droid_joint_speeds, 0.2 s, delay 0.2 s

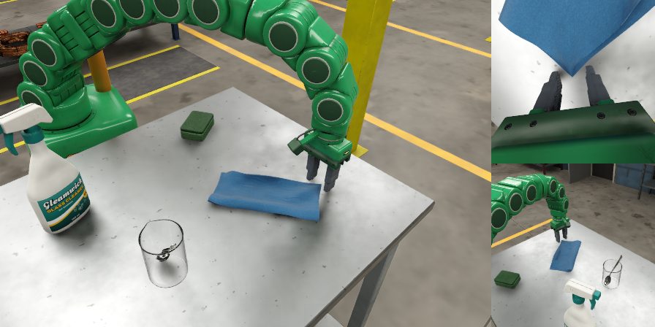R joints -39 20 3 10 -3 26 -66, 687 446 19, -1 0 -100, -98 -19 1, 40. Camera 1151 -48 618, -65 40 -64, 53 85 1

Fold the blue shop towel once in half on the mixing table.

[0.01, -0.08, -0.02, 0.02, 0.01, 0.06, 0.03, 0.58]
